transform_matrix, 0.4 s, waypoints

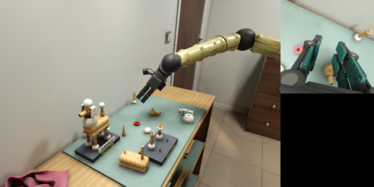R 904 170 133, 54 15 -83, 25 -97 0, 34. Camera 385 875 549, 55 -72 -42, -79 -61 2
matrix: 0.800 0.254 0.544 0.904 0.207 -0.967 0.146 0.170 0.563 -0.004 -0.826 0.133; gripper: 0.034

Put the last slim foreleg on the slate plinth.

matrix: 0.813 0.120 0.570 1.012 0.096 -0.993 0.072 0.078 0.575 -0.003 -0.818 0.117
